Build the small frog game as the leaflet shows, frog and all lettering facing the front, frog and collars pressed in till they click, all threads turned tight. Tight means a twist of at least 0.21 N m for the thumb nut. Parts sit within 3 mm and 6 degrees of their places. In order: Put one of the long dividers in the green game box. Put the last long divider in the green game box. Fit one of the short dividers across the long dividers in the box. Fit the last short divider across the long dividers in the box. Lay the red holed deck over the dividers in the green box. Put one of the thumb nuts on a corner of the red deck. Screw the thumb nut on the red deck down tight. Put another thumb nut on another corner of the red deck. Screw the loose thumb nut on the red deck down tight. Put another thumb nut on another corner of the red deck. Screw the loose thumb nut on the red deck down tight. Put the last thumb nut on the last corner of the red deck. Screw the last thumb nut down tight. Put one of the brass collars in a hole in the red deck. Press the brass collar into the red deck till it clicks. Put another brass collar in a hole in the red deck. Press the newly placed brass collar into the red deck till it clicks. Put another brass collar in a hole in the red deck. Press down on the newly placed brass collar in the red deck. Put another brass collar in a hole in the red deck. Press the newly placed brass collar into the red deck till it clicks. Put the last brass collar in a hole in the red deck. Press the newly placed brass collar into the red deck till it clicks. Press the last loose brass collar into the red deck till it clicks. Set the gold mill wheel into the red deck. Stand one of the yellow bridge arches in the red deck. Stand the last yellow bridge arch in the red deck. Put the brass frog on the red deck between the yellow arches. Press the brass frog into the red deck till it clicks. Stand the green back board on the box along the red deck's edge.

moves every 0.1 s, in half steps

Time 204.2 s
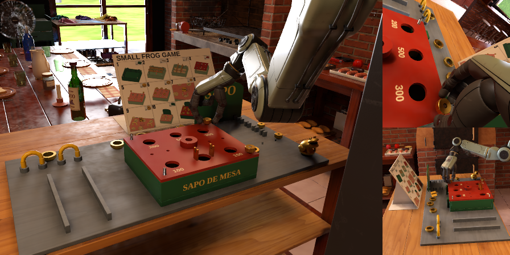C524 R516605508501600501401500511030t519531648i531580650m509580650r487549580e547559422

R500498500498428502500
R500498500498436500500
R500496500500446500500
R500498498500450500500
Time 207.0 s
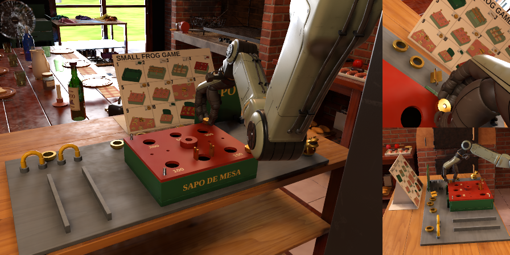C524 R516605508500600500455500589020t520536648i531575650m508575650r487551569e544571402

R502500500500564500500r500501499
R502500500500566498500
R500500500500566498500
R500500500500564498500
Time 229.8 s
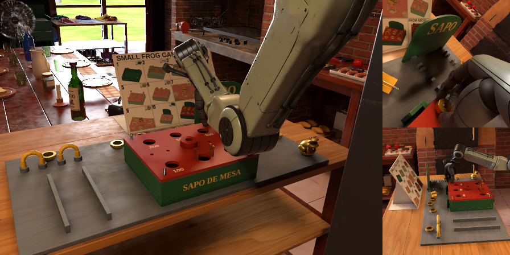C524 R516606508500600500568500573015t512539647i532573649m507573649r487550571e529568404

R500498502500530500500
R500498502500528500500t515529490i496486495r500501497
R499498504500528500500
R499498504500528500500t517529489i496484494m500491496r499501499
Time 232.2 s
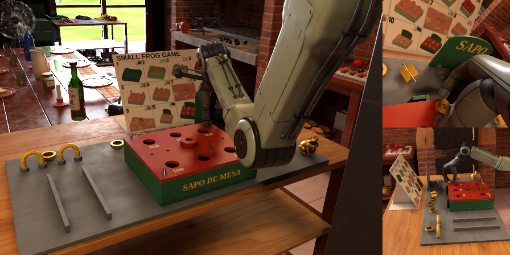C524 R516605508500600501517499599031t519531648i531581650m509581650r487549579e537572398

hold
hold
R500502500498502500500t500504500i500496500m500496500
R500502500498504500500t500506500i500495500m500495500
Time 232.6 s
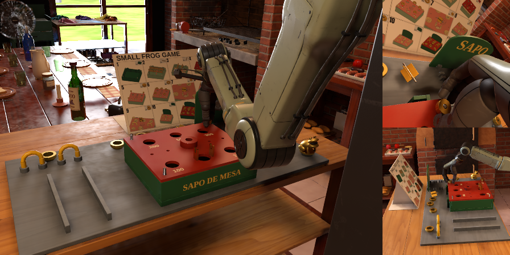C524 R516605508500600501517499599030t519532649i531581650m509581650r487548579e537572398

R500500500500504500500t500506500i500495500m500495500
R500498500500504500500t500501500i500495500m500495500
R500500500500504500500i500495500m500498500
R500500500500504500500t501513496i499495498m499495498r500500499
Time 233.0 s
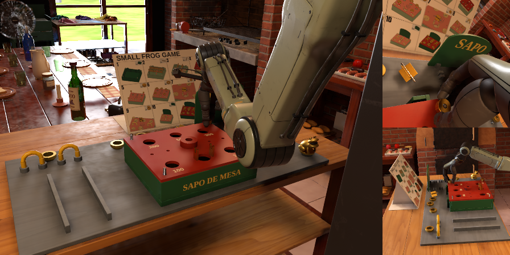C524 R516605508500600500520500598022t519534649i531575650m509575650r487548579e537572398

R500500500500504500500t503526492i498491497m499491496r500500497
R500500500500508500500t504534487i497486495m499486494r500500496
R500498500500522500500m499487494
R500498502500538500500i498485495m499486494r500500497
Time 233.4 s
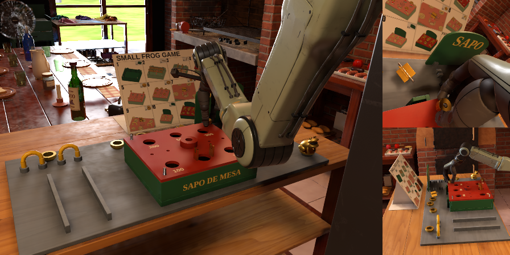C524 R515606508500600500529500596017t518538648i531574650m508575650r487548575e536572398

R502498502500544500500r500500497
R502498500500542500500t508532488m500485493r500500497
R502498500500540500500r500501497
R502498500500538498500
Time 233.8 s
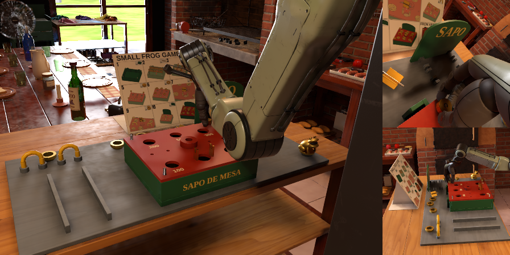C524 R515606508499600501558500582016t513539648i532572650m508575650r487549572e531570402

R504498501500536498500t513531488m499484493r500501497
R504498501498532500500
R504498499498530500500t517531488i496488495r500501498
R504498499500530500500
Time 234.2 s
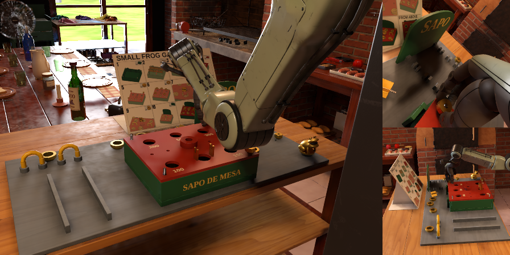C524 R515606508500600500576500566016t511539648i533572650m509575650r487550569e528566407

R502498500500530500500t518531488r500502499
R500498502498528500500t518531488i496485494
R499498504498526500500i495483494m499489495
R499498504500524500500
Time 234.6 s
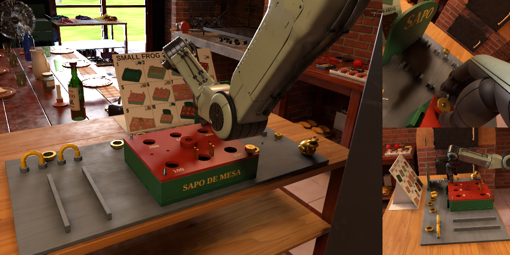C524 R516606508500600500587500549015t512539648i532574650m508572649r487552568e525563411

R499498504500514500500t519532488
hold
R499498504
hold
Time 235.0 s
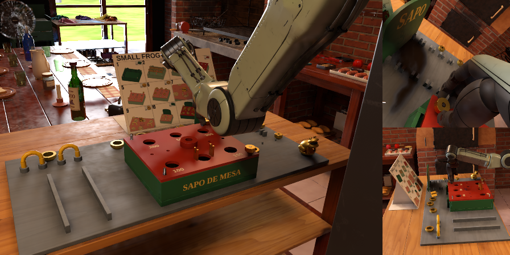C524 R516606507500600500590500543015t515539648i530575650m508571648r487552568e524562412

Rt514525492i498486495m500493497
Rt505509498i499495499m500498499
R499498506500498502500t500499500i500501500m500501500
R497500506500496502500
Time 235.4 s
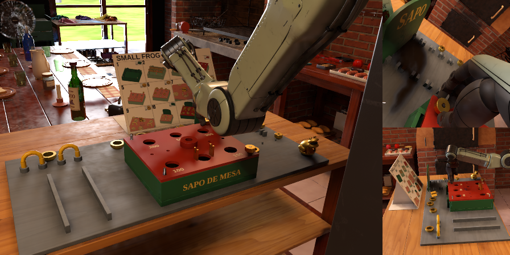C524 R516605507500600500590500544018t514537648i531576650m508571648r487552568e524562412

R498500504500490500500t501500500i500501500m500501500
R498500502500462500500t502500500i500501500m500501500
R498500502500434500500t502499500i500503500m500503500
R500500500500422500500t503495500i500506500m500507500r500499503
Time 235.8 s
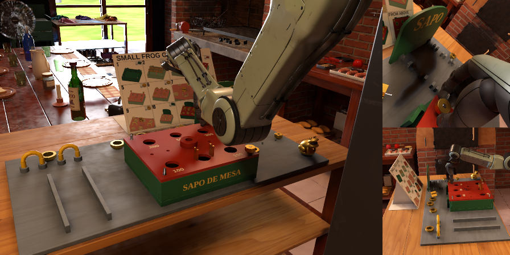C524 R516605508500600500575500567022t515535649i531578650m508574649r487552568e528566407

R500500500502422502500t504495500i500504500m500508501r500499506
R500502500502426502500t504497500i500501500r500499506
R500502500500430500500t502500500m501501501r500499506
R500500500502448500500t501501500r500498505
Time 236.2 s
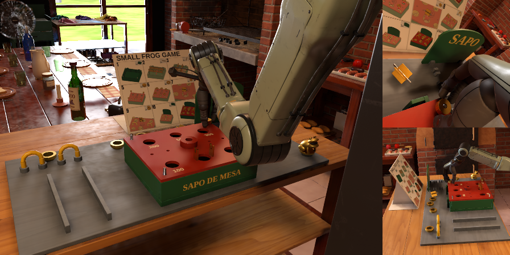C524 R516605508500600500533500594032t519530649i531581650m508582650r487551574e536572399

Rr500498505
R500500498500496502500
hold
Ri500499500
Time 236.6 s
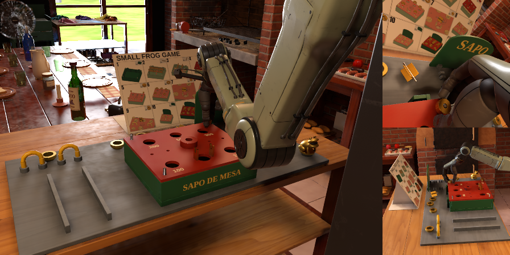C524 R516605508500600500517500599030t519531649i530581650m509581650r487548580e537572398

Rt500504500i500495500m500496500
R500500500500502500500t500505500i500494500m500495500
R500500500500504500500t500505500i500494500m500495500
R498500500500504500500t500504500i500493500m500495500
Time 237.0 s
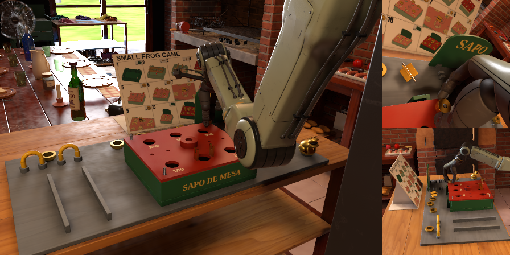C524 R516605508500600500519500598022t519535649i531576651m509576650r487548580e537572398

R498500500500504500500t500501500i500498500m500499500
R500500500500504500500t501512496i499493497m499494497r500500498
R500502498500504500500t503524492i498488495m499489495r500500496
R500500500500504500500t504532488i497484494m499486493
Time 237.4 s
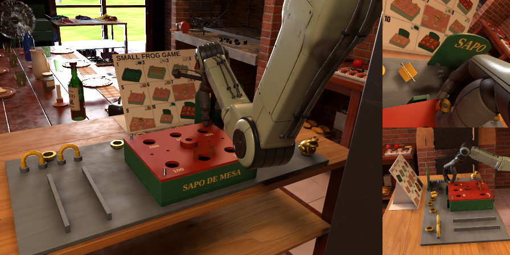C524 R516606508500600500522500598018t519537648i531574650m508574649r487548577e537572398

R500498500500516500500t504530489r500500496
R500498500500534500500t504530489i497483494m499486494r500500497
R500498500500542500500r500500497
R500500500500542500500t507530489i498484494r500501497
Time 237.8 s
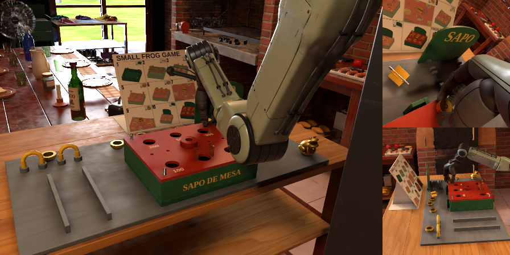C524 R515606508499600501545500589017t514537648i531572650m508575650r487548573e534571400

R502498498500540498500
R502498498500538498500t511530489i497487495m500484493r500501497
R502498500500536500500
R502498500498534500500t514529489i496486495r500501497
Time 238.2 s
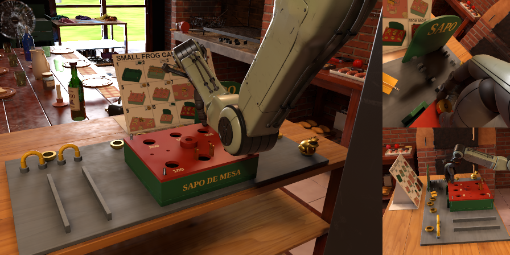C524 R515606508500600501568499573016t511538647i532571649m509575650r487550569e530568404

R502498498498532500500
R502498498500530500500t517530489r500502499
R500498500500528500500
R498498500498528500500t518530489i496484494m498486494
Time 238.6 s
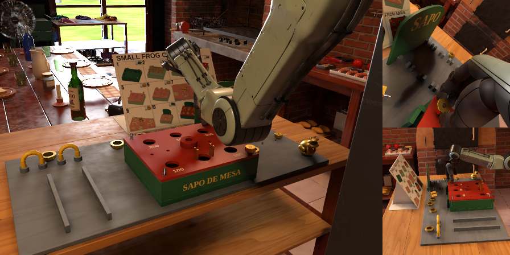C524 R516606508500600501583500556015t511539647i532573650m509572649r487552568e527565408

R498498502498528500500
R498498502500526500500t519530489i495482493m499489495
R498498502500518500500
Rt521531488
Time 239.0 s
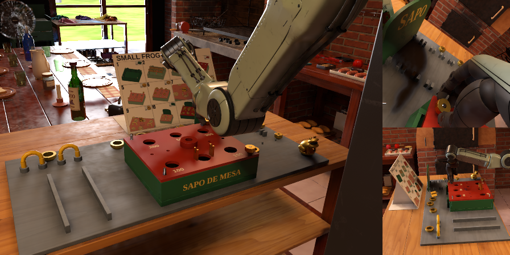C524 R516606508500600501590499543016t514538648i531574650m508572649r487552568e524562412

hold
hold
Rt515529489i497482493m499491496
Rt508515496i499491497m499496498
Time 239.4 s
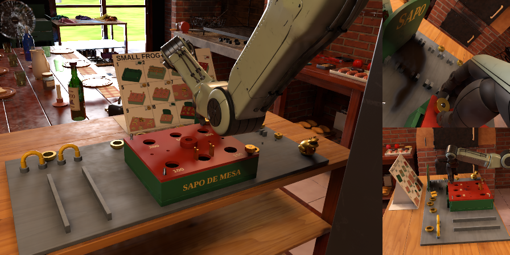C524 R516606507501600500590499543016t516538648i531575650m508570648r487552568e524562412

R497496506t499500500i500499500m501500500
Rt500499500i499500500m501501500
R498496504i499501500
Rt502500500m500501500
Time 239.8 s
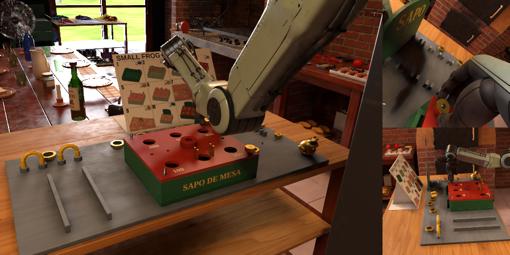C524 R516605508500600500591500542021t514535648i530576651m509573649r487552568e524562413

Rt501500500i500502500
R498498502t502496500i500505500m500505500r500499501
Rt504492500i500507500m499510500r500498505
Rt504493500i500506499m499512500r500499506
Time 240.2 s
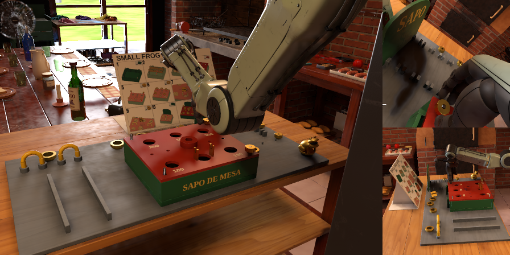C524 R516605508500600500590500543033t518529648i530582651m508581649r487550571e524562413

Rt502497500m500507500r500499507
Ri500501500m500501501r500499506
Rt501501500r500498505
Rr500499503
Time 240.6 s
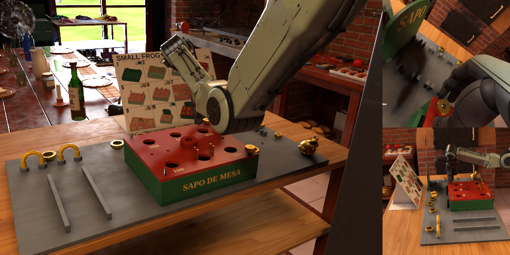C524 R516605508500600500590500543037t519528648i530584650m508584650r487548579e524562413

hold
hold
R500478500t500499501i500501500m500501500
R500454500
R502432500t500499500
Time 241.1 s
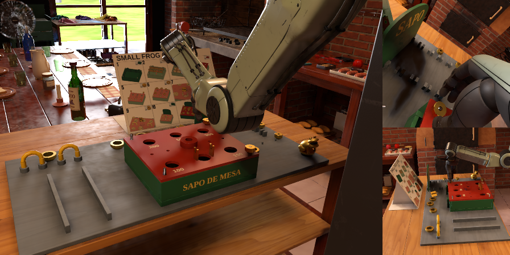C524 R516600508500600501590500543038t519528649i530585650m508585650r487548579e524561414

R508424501500498500500
R521446507500488500500
R535480511498476500500
R547506514498468500500
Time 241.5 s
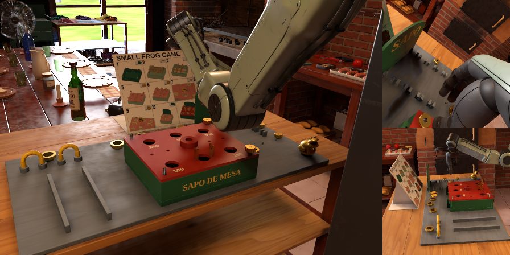C524 R520589509500600500586500551039t519527649i530585650m508585650r487548579e526561414

R552514517500466500500
R555518515500466500500
R555518515502466500500
R555518515502466500500
